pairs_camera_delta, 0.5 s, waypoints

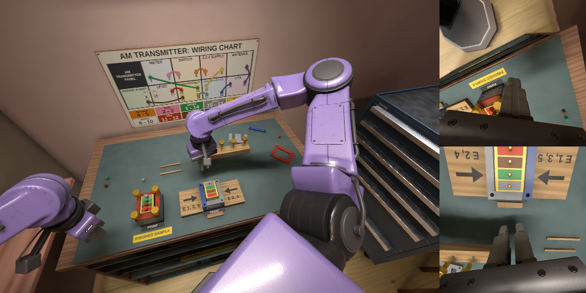R -62 72 674, 0 67 74, -90 33 -30, 13. L -324 233 464, 0 67 74, -92 -28 26, 0. Base. Head -43 48. Camera 663, 0 -67 -74

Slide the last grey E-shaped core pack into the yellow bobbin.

R: position x=+59 y=-72 z=+55 rotation rx=-0.5 ry=-37.6 rz=-43.7 grip=+14 | L: position x=+0 y=+0 z=+1 rotation rx=-0.1 ry=+0.0 rz=+0.0 | base forward=+0 left=+0 turn_left=+0.0
